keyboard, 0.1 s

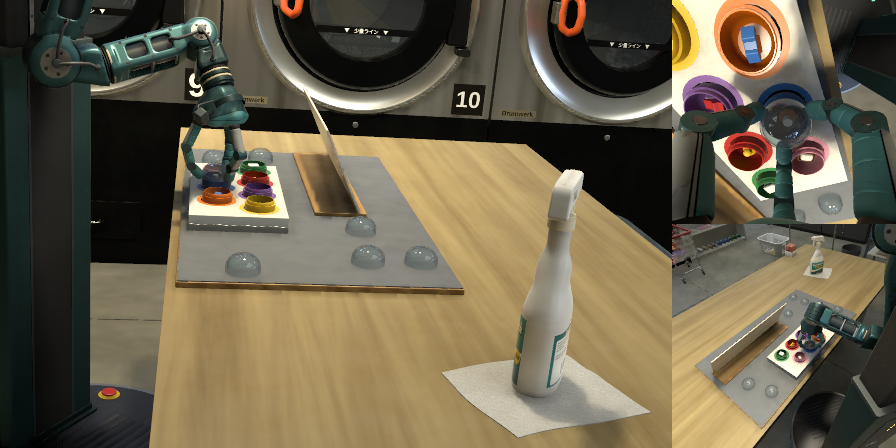R -180 489 1767, 0 100 0, -70 0 71, 47, tips 0 -30 151, 29 17 151, -28 16 152. Base. Camera 560, 2 31 95, 100 -8 0

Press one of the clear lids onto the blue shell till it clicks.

> f3 x15
